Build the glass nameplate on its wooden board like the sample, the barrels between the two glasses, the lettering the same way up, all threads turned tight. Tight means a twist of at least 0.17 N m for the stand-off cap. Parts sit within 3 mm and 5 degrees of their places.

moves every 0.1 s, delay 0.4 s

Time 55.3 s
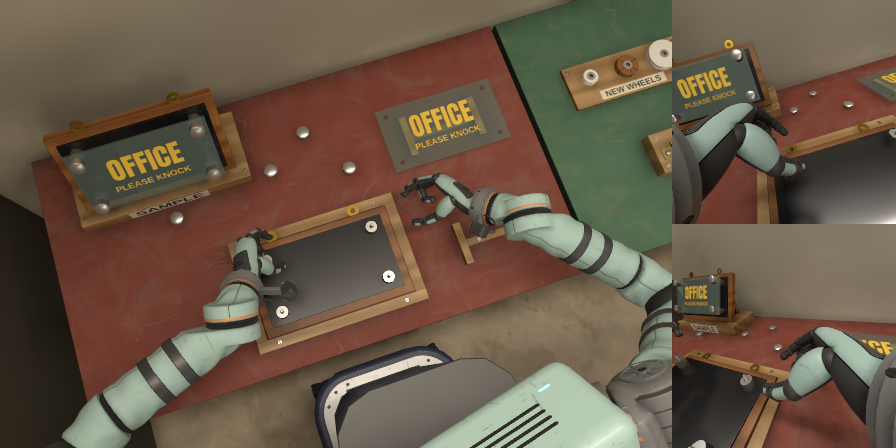C577 R540766323426562474468502595027t513512605i513566606m506537562e645753278 L480763302546586523548498412026t513488605i513434606m506464562e420716218

hold
R507499506t500499500i500501500 L507500506500501499500t500501500i500499500
R513500514 L512501514501501498500
R520501521501500499500 L518502521502502498500
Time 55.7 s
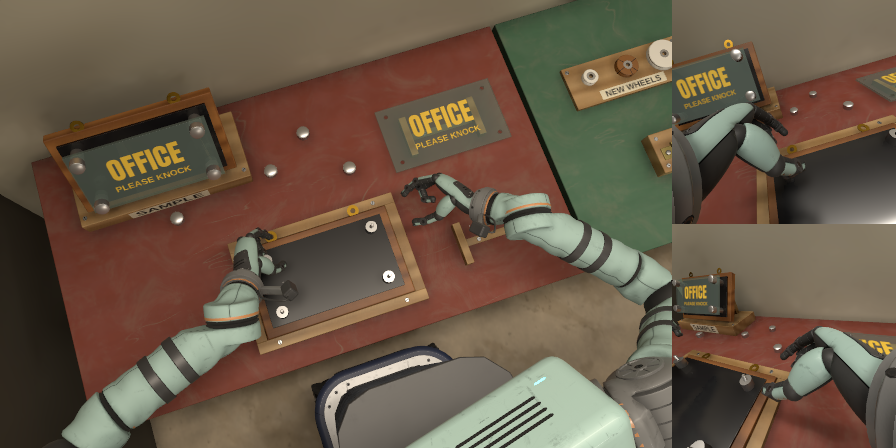C577 R540766323426562474468502595027t513512605i513566606m506537562e645754279 L480763302546586523548498412026t513488605i513434606m506464562e419716218

R525501527501500498500 L523502526502502497500
R529501531 L527503530502502496500
R532501534501500499500 L529503534503503496500
R533501535501500498500 L529504535503503496500
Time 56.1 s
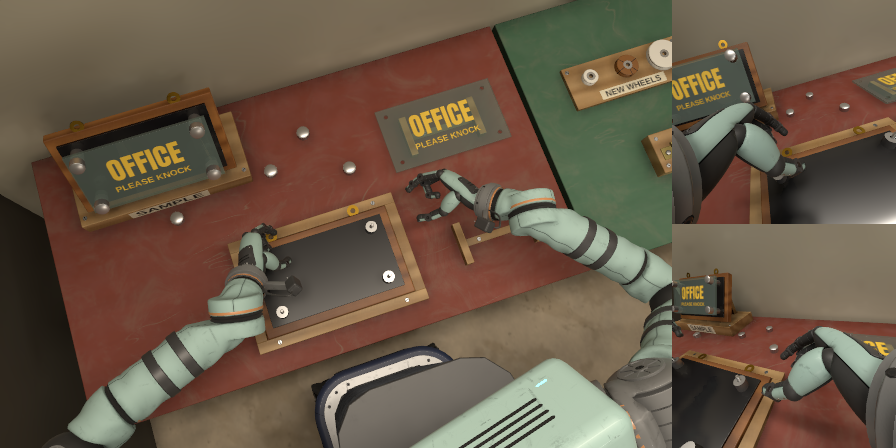C577 R543766326426562474468502595028t513512605i513567606m506537562e647752280 L483763305547585523547497412027t513488605i513433606m506464562e421718221

R532501535501500498500e503488507 L530504534503503495500e524513532
R532501534501501498500e498495505 L530503534503503495500
R532501534501501498500 L529503535503503496500
R532501535502500498500 L529504535503503496500
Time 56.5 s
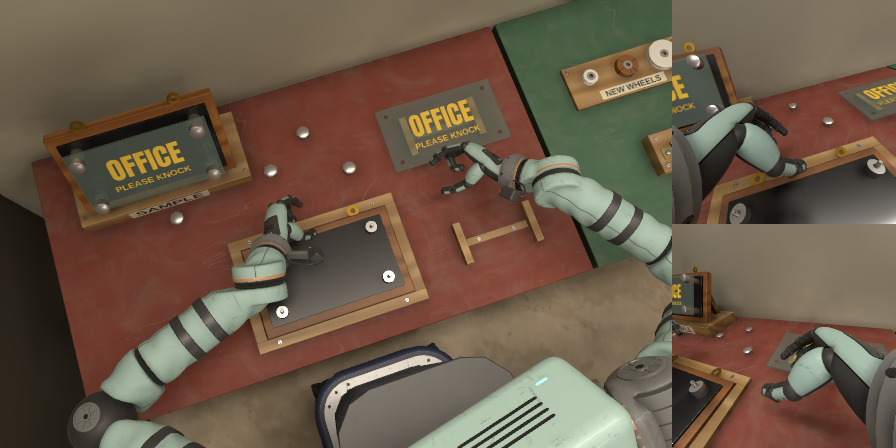C577 R555768340428564474468501595028t513511605i513567606m506537562e653742284 L494765319553582523543498410028t513489605i513433606m506464562e428727235

R532502535 L529504535503503495500
R531501534501500498500 L529504535504503495500
R530502533 L528505533504503495500
R527506529501501498500 L523508528503502496500
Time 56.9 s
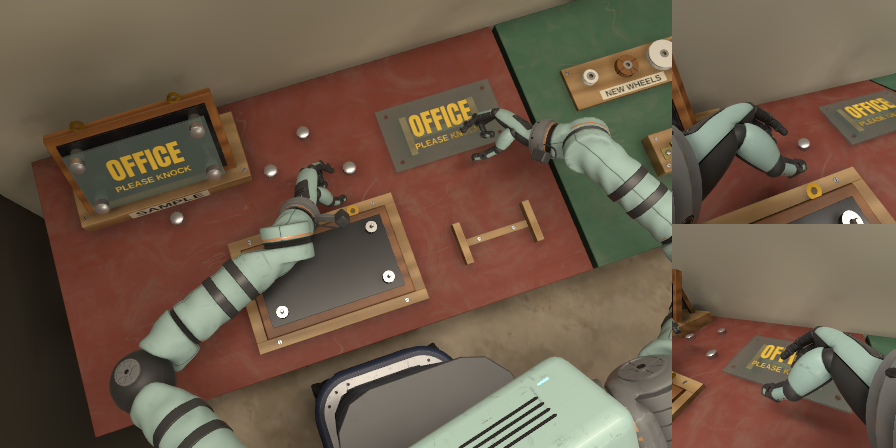C577 R570769356429566475468501595028t513511605i513567606m506537562e654738287 L508767335559577523538498408028t513489605i513433606m506464562e439731249

R521510522 L518511521502501497500
R512512512501500498500 L510513512
R504512504 L503511504
R500506500 L500506500
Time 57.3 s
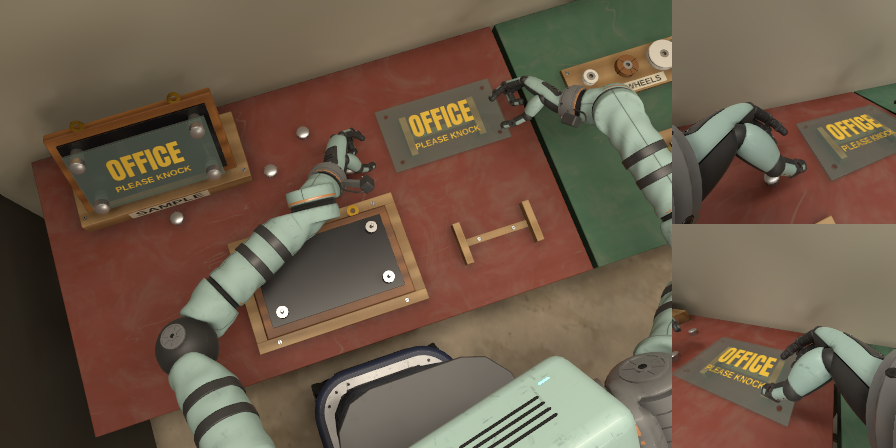C577 R584770372431568476467501595028t513511605i513567606m506537562e648737292 L521770351566572523533499406028t513489605i513433606m506464562e454734260

hold
hold
hold
R498504498500501500500 L500504499
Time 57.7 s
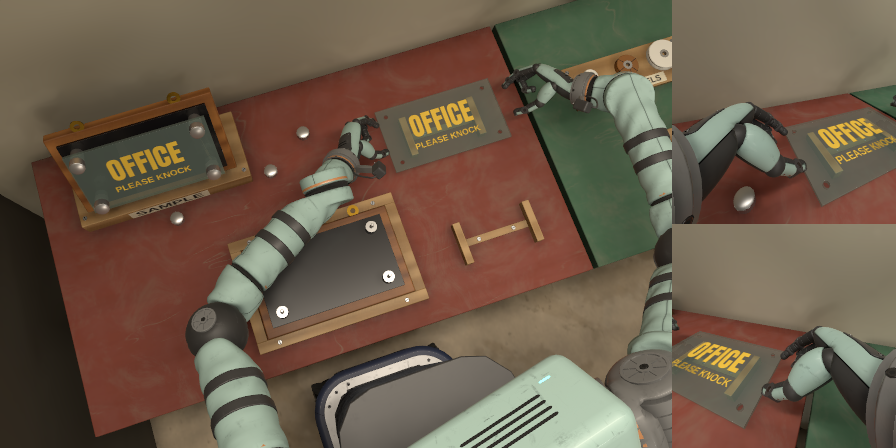C577 R590776379432569476467500594028t513511605i513567606m506537562e642738296 L527776358568570523532500405028t513489605i513433606m506464562e462736264

R496510498501501500500 L500511499500501500500
R496512498 L500513499
R497512498 L500512499
R498511498 L500511499e506502502
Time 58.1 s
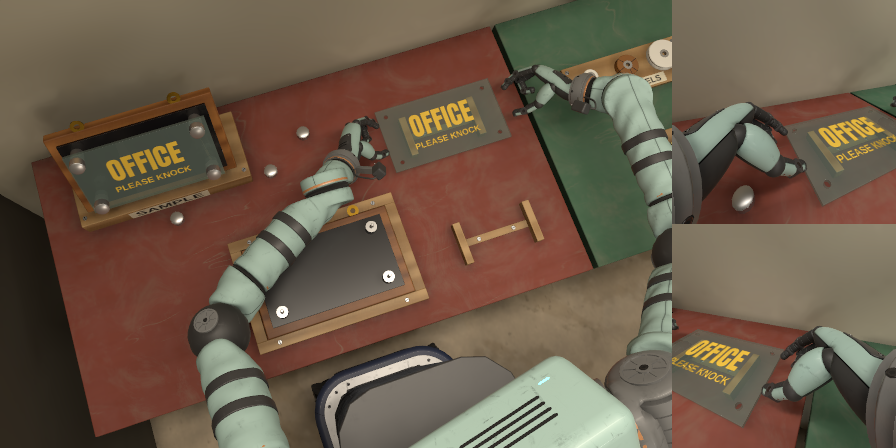C577 R590777379432569477468500595028t513511605i513567606m506537562e642739296 L526777358568570523532500405028t513489605i513433606m506464562e463736264

R497509498 L501510499e506501503
R496505498 L504506499
R494501497 L506502500
R493499496 L506499501
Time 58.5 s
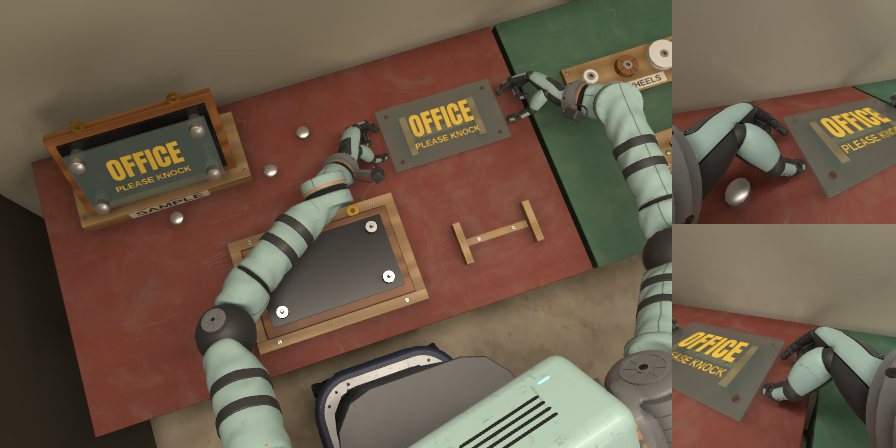C577 R589783379432569477468500595028t513511605i513567606m506537562e640741296 L527783358568570522531500405028t513489605i513433606m506464562e465738264

R493498496 L506498501
R495498497
hold
hold
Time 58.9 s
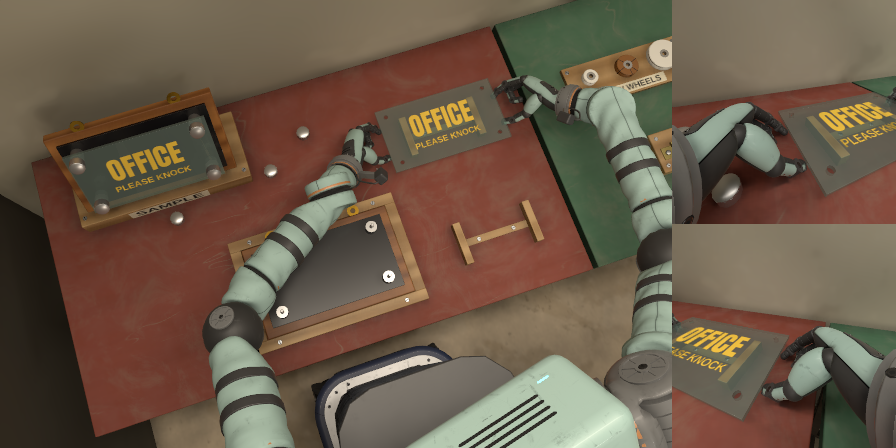C577 R587786379432570477468500595028t513511605i513567606m506537562e638743296 L529786359568570522531500405028t513489605i513433606m506464562e468739265

R499495499500500500500 L500495498
R500492499t502500500 L500492499i500499499
R499488498 L500488499
R499484498 L500484498
R499479498t502499500 L500479498t502501500i501499500
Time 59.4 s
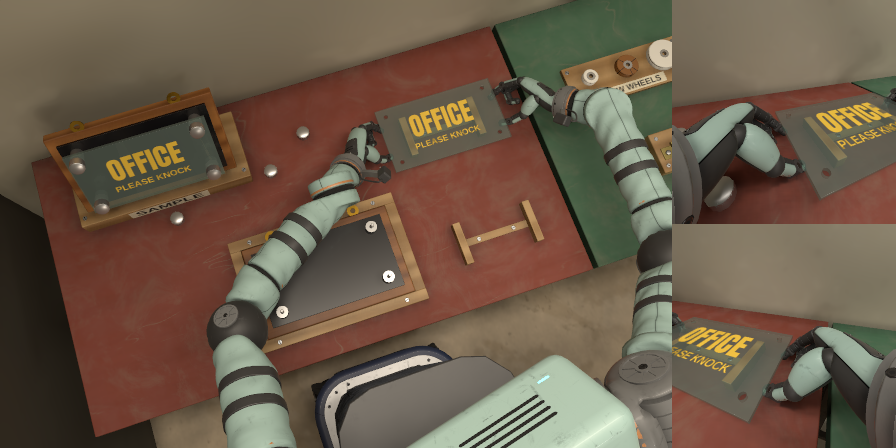C577 R586786378432570478469500595028t512511604i512567605m506537562e638743295 L530786359568570523532500405028t512489604i512433606m506464562e469739266

R498474497 L499474497
R495470493 L496470492
R490469487t502500500i501501499 L491470486t502501500e479487497
R482477476t503500500 L482478476e470492489
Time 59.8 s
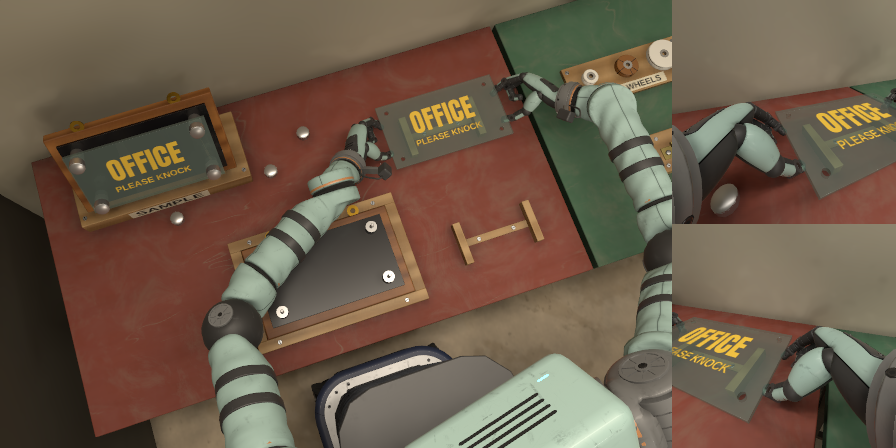C577 R586781378432570478469500595028t512511604i512567605m506537562e640742295 L530781360568570523532500405028t512489604i512432605m506464562e468738266

R474487467 L475487467t502501500i500500501
R470494462500500500500 L472494462
R470496462i501500501 L471497462t502501500
R471498462 L471499462i501500500
